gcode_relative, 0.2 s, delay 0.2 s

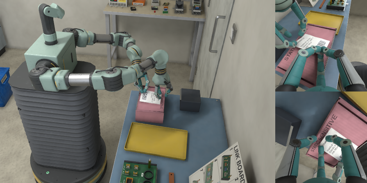R 637 -50 112, 12 0 -99, -99 1 -12, 29, tips 0 -22 147, 19 11 147, -19 11 146. L 530 -28 109, 32 -77 -54, -75 -56 35, 0, tips 0 6 147, 7 -3 146, -7 -6 147. Base. Camera 625 -1232 1055, -8 78 -62, 99 12 3

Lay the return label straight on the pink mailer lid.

T1 G91 G1 X-3.0 Y-2.3 Z-9.5 A0.0 B0.5 C0.5 S28.3
T2 G91 G1 X-0.1 Y-0.1 Z-0.6
